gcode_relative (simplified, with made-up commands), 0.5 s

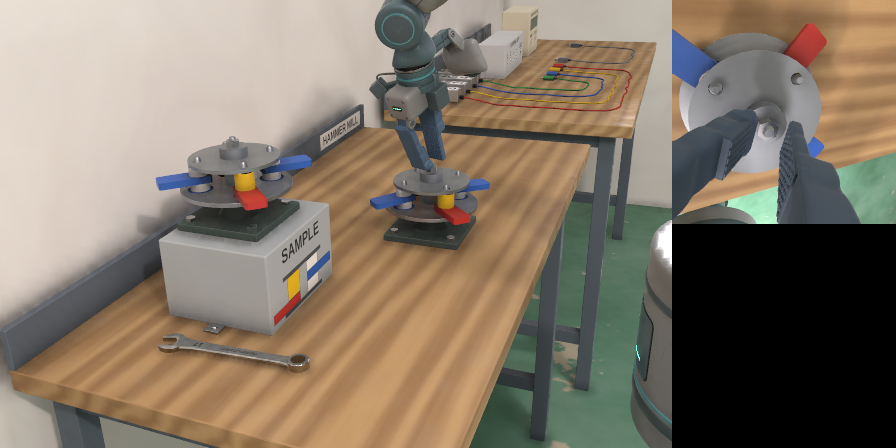R 527 -190 140, -11 -31 -94, -32 -89 33, 24. Camera 174 982 530, 39 -84 -39, -91 -40 -4

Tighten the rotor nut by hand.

G91 G1 X-0.6 Y-0.3 Z-10.0 A0.1 B0.1 C0.4 S23.6
